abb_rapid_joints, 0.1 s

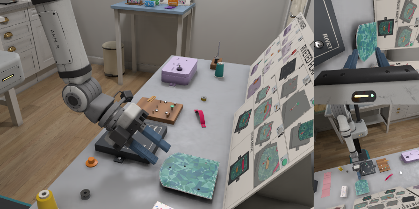R joints 1 53 115 0 -45 91, 703 -14 59, 84 -2 -54, 54 -2 84, 44. Torso joints 612. Camera 845 -495 472, -25 83 -49, 95 30 2
MoveAbsJ [1.3,52.7,115.2,-0.1,-44.9,90.7], vmax, fine, tool0;
g_MoveTo 44.1;
Set_torso [612.0];

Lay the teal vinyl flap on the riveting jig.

MoveAbsJ [1.2,55.4,113.5,0.1,-46.0,90.7], vmax, fine, tool0;
